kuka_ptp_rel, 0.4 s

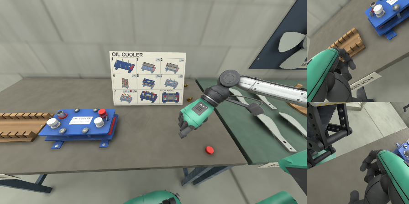R joints 78 89 -74 131 123 -73 -72, 302 -221 946, 1 1 -100, -30 95 0, 27, tips 16 18 106, 17 76 107, 6 44 74, -10 40 66, -21 39 59. L joints -22 38 65 130 76 -96 -15, 301 463 979, 0 0 -100, -99 17 0, 27, tips 16 -18 107, 16 -76 108, 7 -43 74, -10 -40 66, -22 -39 60. Torso joints 241. Base. Head -15 36. Camera 140 -23 1298, 70 -21 -68, -26 -97 3

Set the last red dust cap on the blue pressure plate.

R: PTP_REL {A1 -0.22, A2 14.68, A3 -9.98, A4 -0.74, A5 0.73, A6 -0.34, A7 -18.66}
R: GRIP(27.7)
L: PTP_REL {A1 0.05, A2 0.11, A3 0.01, A4 -0.03, A5 0.04, A6 -0.04, A7 0.07}
L: GRIP(27.6)
